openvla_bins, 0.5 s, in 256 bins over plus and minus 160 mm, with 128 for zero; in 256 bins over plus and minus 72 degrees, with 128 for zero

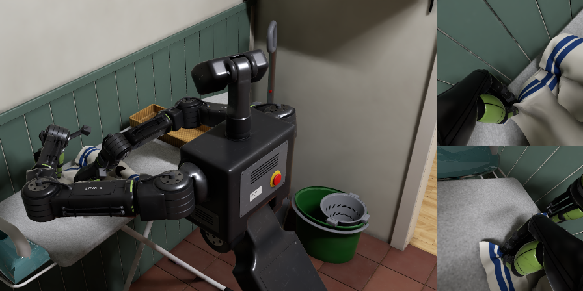R -396 167 1631, -1 84 54, -99 -8 12, 0, tips 15 34 123, 21 47 124, 4 44 124, -13 47 122, -27 49 109. L -522 88 1716, 1 83 55, 64 42 -65, 0, tips 14 -38 125, 21 -52 126, 4 -50 126, -13 -47 122, -27 -49 109. Base. Camera 1947, 0 -83 -55

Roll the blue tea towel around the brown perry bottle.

131 115 123 128 128 128 0 128 129 128 128 127 128 128 128 128 128 128 128 128 128 128 128 128 128 128 128 128 1 128 128 128 128 128 128 128 128 128 128 128 128 128 128 128 128 128 128
